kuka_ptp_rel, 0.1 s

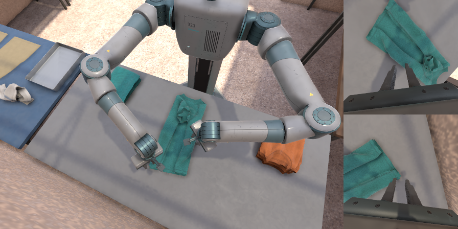R joints 96 16 -110 78 90 -74 9, 722 -87 97, 13 -8 -99, 79 -59 16, 31. L joints 91 34 -99 109 97 -74 32, 537 97 106, -12 -18 -98, -64 -74 21, 31. Torso joints 696. Base. Camera 793 110 979, -37 -18 -91, -32 95 -6

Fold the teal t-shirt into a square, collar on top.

R: PTP_REL {A1 -0.50, A2 0.10, A3 0.64, A4 -1.07, A5 0.83, A6 -0.34, A7 -4.77}
L: PTP_REL {A1 -0.26, A2 -1.28, A3 0.25, A4 -3.31, A5 0.32, A6 -1.07, A7 -5.11}
